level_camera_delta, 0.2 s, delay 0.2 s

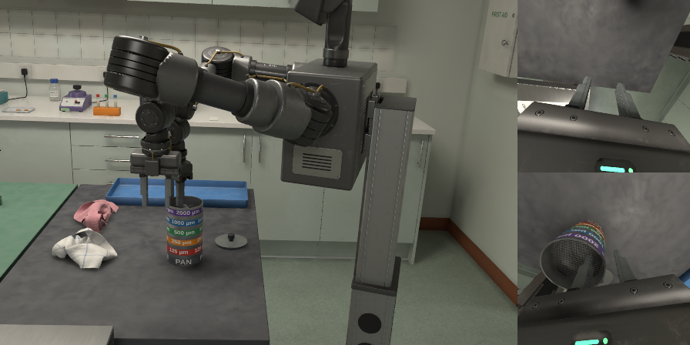R -220 571 1495, 0 100 0, -68 0 73, 36. L -223 471 1219, 0 100 0, 100 0 -4, 44. Base. Camera 743, 1 30 95, 100 -5 0

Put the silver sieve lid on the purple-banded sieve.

R506450509500499500508 L500500500 B500500500
